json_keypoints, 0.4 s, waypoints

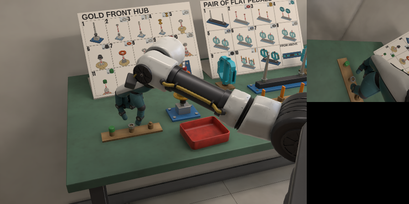R 542 -275 45, 0 0 -100, 99 -11 0, 18, tips 15 24 124, 15 70 125, 7 44 67, -10 41 59, -22 40 54. Base. Camera 164 245 458, 44 -75 -50, -87 -49 -4
{"arm": {"points": [541.8, -275.5, 164.7, 523.4, -273.3, 44.6, 561.1, -277.5, 44.8], "thumb": [15.4, 24.1, 123.9], "index": [15.3, 70.1, 125.3], "middle": [6.7, 43.8, 67.1], "ring": [-10.3, 41.1, 59.5], "little": [-21.7, 39.9, 53.6]}, "base": [0.0, 0.0, 0.000]}

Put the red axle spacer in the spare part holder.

{"arm": {"points": [537.8, -284.6, 288.0, 520.3, -277.7, 167.9, 556.0, -291.0, 168.0], "thumb": [15.6, 23.1, 123.9], "index": [15.4, 70.8, 125.3], "middle": [5.7, 44.0, 74.6], "ring": [-10.4, 40.2, 64.7], "little": [-20.9, 38.8, 59.5]}}
